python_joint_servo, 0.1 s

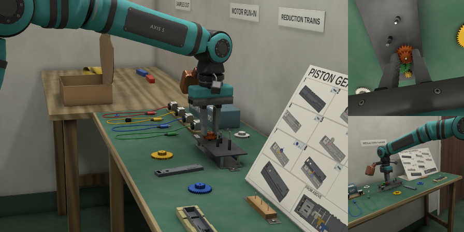R joints 63 15 92 0 73 -74, 394 -656 63, 0 0 -100, -19 98 0, 22. Base. Camera -932 -384 439, 96 -13 -24, -13 -99 0
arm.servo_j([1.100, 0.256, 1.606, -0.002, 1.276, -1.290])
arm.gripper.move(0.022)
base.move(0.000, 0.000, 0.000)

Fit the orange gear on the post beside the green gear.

arm.servo_j([1.100, 0.257, 1.608, -0.003, 1.275, -1.298])
arm.gripper.move(0.032)
